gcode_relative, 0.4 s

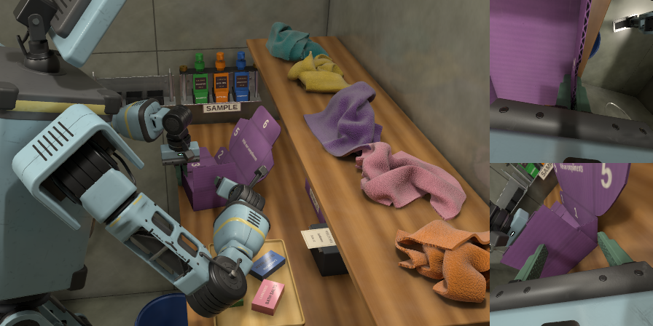R 510 -66 76, 40 83 -38, 69 -55 -48, 85. L 464 132 15, 1 -1 -100, -90 43 -2, 5. Base. Camera -268 -1134 937, 52 68 -51, 80 -61 1

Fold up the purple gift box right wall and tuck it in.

T1 G91 G1 X34.0 Y4.1 Z1.3 A0.5 B-2.6 C9.5 S84.7
T2 G91 G1 X0.0 Y0.0 Z0.0 A0.0 B0.0 C0.0 S0.0
